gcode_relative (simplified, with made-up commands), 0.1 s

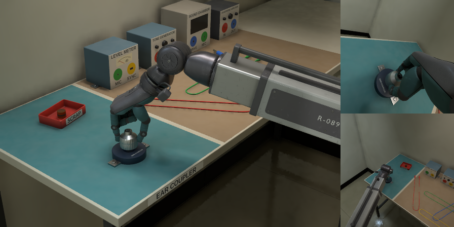R 699 45 51, 0 1 -100, 96 27 0, 16, tips 14 20 121, 15 70 123, 7 33 70, -8 29 64, -17 31 57. Base. Camera 214 1041 695, 31 -83 -47, -94 -35 0

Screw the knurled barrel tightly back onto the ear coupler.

G91 G1 X-0.3 Y-0.2 Z-0.3 A-0.4 B0.2 C-9.6 S1.2
